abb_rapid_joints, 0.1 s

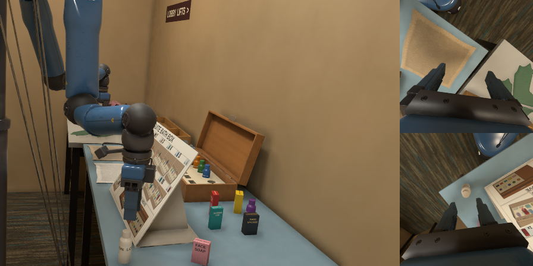R joints 92 -2 105 0 -103 -49, 69 -557 957, 0 0 -100, 68 74 0, 46. L joints 28 18 85 0 -102 -28, 490 431 981, 0 0 -100, 0 100 0, 94. Torso joints 845. Base. Camera -420 -1286 1344, 67 72 -20, 74 -66 11
T_ROB_R: MoveAbsJ [92.0,-2.2,105.1,0.1,-102.8,-49.3], vmax, fine, tool0;
T_ROB_R: g_MoveTo 46.0;
T_ROB_L: MoveAbsJ [27.6,17.5,84.6,0.0,-102.2,-27.6], vmax, fine, tool0;
T_ROB_L: g_MoveTo 94.0;
Set_torso [845.0];
Set_base [0.0,0.0,0.0];

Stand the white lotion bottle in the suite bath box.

T_ROB_R: MoveAbsJ [93.3,-3.9,104.3,-0.1,-100.3,-50.6], vmax, fine, tool0;
T_ROB_L: MoveAbsJ [27.5,17.5,84.7,-0.1,-102.2,-27.5], vmax, fine, tool0;
Set_base [0.1,-0.2,0.0];
